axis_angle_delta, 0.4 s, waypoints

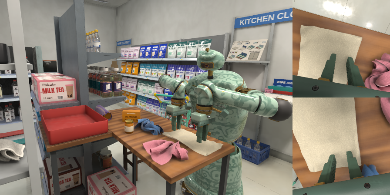R 584 105 47, 0 0 -100, 100 5 0, 24. L 588 266 48, 0 0 -100, 100 3 0, 24. Base. Camera 1200 712 374, -56 -80 -20, -82 57 2

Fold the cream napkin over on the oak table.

right position: -6.8 -5.4 2.2; rotation: 0.00 0.00 1.00 5.3
left position: -5.7 3.8 2.2; rotation: -0.01 0.01 1.00 5.3
base: 0.0 0.0 0.0
